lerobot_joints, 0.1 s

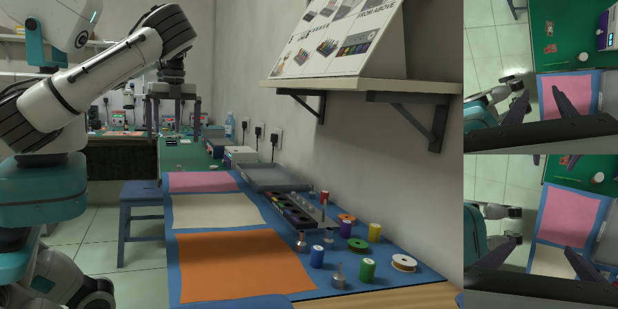R joints 125 8 -98 90 -55 88 -5, 383 24 168, 0 0 -100, 99 -12 0, 128. L joints 115 49 -89 107 112 -104 -36, 405 217 168, 0 0 -100, 99 -12 0, 60. Torso joints 208. Base. Camera 165 -887 326, 41 89 -21, 91 -41 4
{"right_j1.pos": 124.8, "right_j2.pos": 8.4, "right_j3.pos": -98.4, "right_j4.pos": 89.9, "right_j5.pos": -55.4, "right_j6.pos": 87.8, "right_j7.pos": -5.1, "right_grip.pos": 100, "left_j1.pos": 115.4, "left_j2.pos": 48.7, "left_j3.pos": -89.0, "left_j4.pos": 106.6, "left_j5.pos": 112.4, "left_j6.pos": -104.1, "left_j7.pos": -35.9, "left_grip.pos": 47, "t1.pos": 207.5, "forward.pos": 0.0, "left.pos": 0.0, "turn_left.pos": 0.0}

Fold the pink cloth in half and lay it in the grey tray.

{"right_j1.pos": 124.9, "right_j2.pos": 8.5, "right_j3.pos": -98.4, "right_j4.pos": 90.0, "right_j5.pos": -55.4, "right_j6.pos": 87.8, "right_j7.pos": -5.0, "right_grip.pos": 100, "left_j1.pos": 115.5, "left_j2.pos": 48.8, "left_j3.pos": -88.9, "left_j4.pos": 106.8, "left_j5.pos": 112.4, "left_j6.pos": -104.1, "left_j7.pos": -35.8, "left_grip.pos": 47, "t1.pos": 207.5, "forward.pos": 48.5, "left.pos": -0.6, "turn_left.pos": -2.0}
